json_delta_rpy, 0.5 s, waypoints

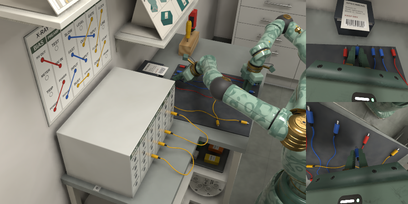R 408 -91 905, 10 12 -99, -77 64 0, 12. L 747 -24 888, 77 4 -63, 4 -100 -1, 12. Base. Camera 80 1189 1891, 42 -64 -65, -83 -55 0

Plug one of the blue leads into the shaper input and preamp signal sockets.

{"right": {"position": {"x": 26.4, "y": -19.6, "z": 36.2}, "rotation": {"roll": -9.6, "pitch": 7.9, "yaw": 26.6}, "grip": 0.00}, "left": {"position": {"x": -31.3, "y": 40.9, "z": 100.9}, "rotation": {"roll": 0.0, "pitch": 0.3, "yaw": 0.1}, "grip": 0.00}, "base": {"forward": 0.0, "left": -0.1, "turn_left": 0.0}}
